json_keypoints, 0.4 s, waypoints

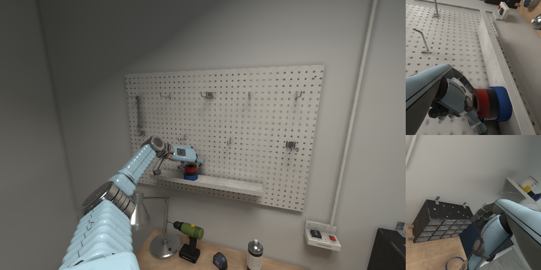R 614 46 1489, 0 0 -100, 100 0 0, 108, tips 16 23 126, 25 155 127, 7 155 127, -11 156 122, -28 156 103. L 358 811 1374, 18 68 -71, -96 27 0, 49, tips 16 -39 128, 16 -139 128, 7 -69 78, -9 -63 67, -21 -61 57. Camera 54 84 1708, 45 87 -22, 89 -46 0
{"right": {"points": [614.2, 46.1, 1609.2, 550.1, 45.9, 1489.2, 678.1, 46.0, 1489.1], "thumb": [16.1, 22.8, 126.3], "index": [24.9, 155.3, 127.3], "middle": [6.5, 155.1, 127.3], "ring": [-11.4, 155.8, 122.5], "little": [-28.0, 155.9, 103.0]}, "left": {"points": [336.0, 729.0, 1459.5, 325.1, 819.6, 1374.4, 391.3, 801.4, 1374.1], "thumb": [15.9, -39.0, 127.7], "index": [16.0, -138.9, 127.7], "middle": [6.8, -69.4, 77.8], "ring": [-9.2, -63.1, 67.4], "little": [-21.0, -60.6, 57.3]}}

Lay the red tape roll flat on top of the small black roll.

{"right": {"points": [613.9, 45.8, 1609.3, 549.9, 45.7, 1489.3, 677.9, 45.7, 1489.3]}, "left": {"points": [308.5, 692.1, 1487.5, 297.9, 782.7, 1402.5, 363.4, 764.7, 1402.2], "thumb": [15.7, -39.1, 127.8], "index": [16.0, -138.6, 127.7], "middle": [6.8, -69.0, 81.1], "ring": [-9.3, -63.2, 71.3], "little": [-20.7, -60.4, 60.7]}}
